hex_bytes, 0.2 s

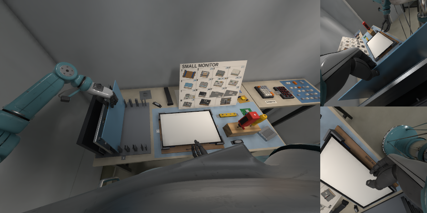R 196 627 187, -14 36 92, 1 93 -36, 23, tips 15 29 125, 21 65 125, 4 68 126. L -253 466 341, 0 100 0, -100 0 -9, 0, tips 15 -39 124, 21 -51 126, 6 -52 125. Base. Head -16 54. Camera 715, 0 81 58, 100 0 0

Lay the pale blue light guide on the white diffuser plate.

6E36757D7ABF6108B2BD08008008008008008008008008008127D960982C81081CFEB800800800800800800800800800800800800800800
